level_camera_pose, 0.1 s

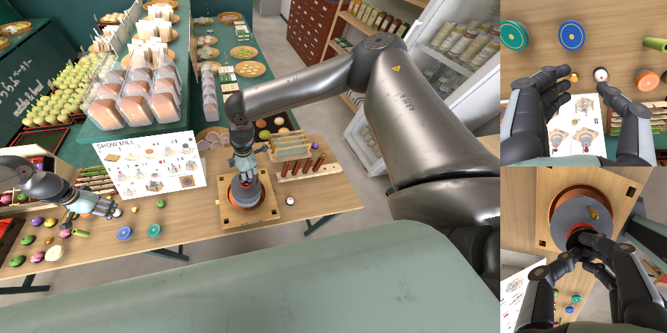R -19 577 340, 3 100 -3, 52 -4 -85, 11, tips 0 -11 144, 23 3 145, 0 17 147, -23 3 145. L -584 658 214, 1 100 -1, -100 1 -1, 36, tips 0 28 145, 23 -26 147, 0 -26 147, -23 -26 147. Base. Camera 803, 0 83 55, 100 0 0
R495644335503600497552496415011t500500500i500500500m500500500r500500500 L354664304501600499400501499036t500500500i500500500m500500500r500500500 B500500500

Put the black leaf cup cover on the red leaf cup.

R495645335503600496552495415000t500507497i500501500m500489497r500501500 Lm500500501r500501500
